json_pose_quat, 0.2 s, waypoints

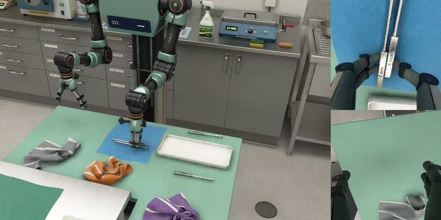R 400 -204 958, 0 0 -100, 0 100 0, 126, tips 0 -75 146, 12 74 147, -12 74 147. L 477 187 874, 0 0 -100, -99 -13 0, 20, tips 0 20 145, 12 -17 146, -12 -19 146. Base. Camera 1621 732 1884, -79 -28 -55, -35 94 1
{"right": {"position": [0.400, -0.204, 0.958], "rotation": [0.001, 0.000, -1.000, 0.000], "gripper": 0.126, "thumb": [0.000, -0.075, 0.146], "index": [0.012, 0.074, 0.147], "middle": [-0.012, 0.074, 0.147]}, "left": {"position": [0.477, 0.187, 0.874], "rotation": [0.002, -0.751, 0.660, -0.001], "gripper": 0.020, "thumb": [0.000, 0.020, 0.145], "index": [0.012, -0.017, 0.146], "middle": [-0.012, -0.019, 0.146]}, "base": [0.000, 0.000, 0.000]}

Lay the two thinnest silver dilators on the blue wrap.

{"right": {"position": [0.399, -0.204, 0.958], "rotation": [0.001, 0.000, -1.000, -0.001]}, "left": {"position": [0.478, 0.187, 0.874], "gripper": 0.005, "thumb": [0.000, -0.001, 0.137], "index": [0.012, 0.000, 0.139], "middle": [-0.012, -0.002, 0.139]}}
